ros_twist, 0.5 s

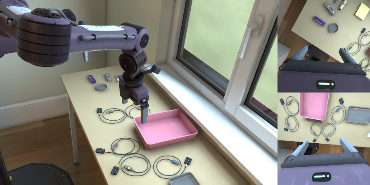R 390 -418 266, 11 4 -99, 4 -100 -4, 110. L 400 151 215, 15 -1 -99, 42 -90 8, 110. Base. Camera -9 -1004 822, 48 68 -56, 84 -54 7

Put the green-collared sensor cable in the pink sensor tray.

right_twist: {linear: {x: 0.072, y: 0.017, z: -0.119}, angular: {x: 0.01, y: -0.30, z: 0.13}}
right_gripper: {position: 0.110}
left_twist: {linear: {x: 0.000, y: 0.000, z: 0.000}, angular: {x: 0.00, y: 0.00, z: 0.00}}
left_gripper: {position: 0.110}
cmd_vel: {linear: {x: 0.000, y: 0.000}, angular: {z: 0.000}}
